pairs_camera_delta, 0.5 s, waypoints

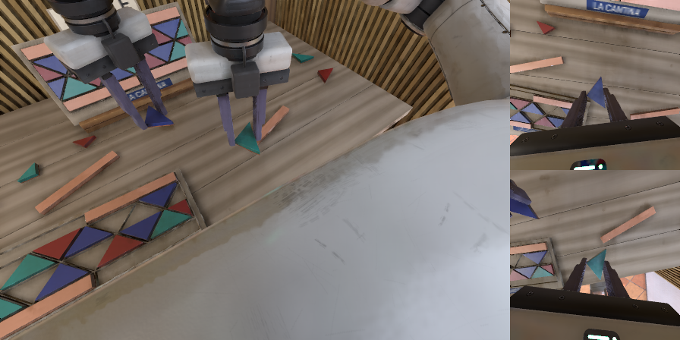R -21 -68 387, 0 52 86, 97 -22 13, 41. L -218 -114 415, 0 52 85, 61 -68 41, 41. Base. Camera 1265, 0 -52 -86

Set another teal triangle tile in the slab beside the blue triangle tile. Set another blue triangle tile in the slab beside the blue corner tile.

R: position x=-1 y=+0 z=+0 rotation rx=+0.0 ry=-0.1 rz=-0.3 grip=-10 | L: position x=-1 y=+1 z=-1 rotation rx=+0.0 ry=+0.1 rz=-0.1 grip=-10 | base forward=+49 left=+6 turn_left=+12.6
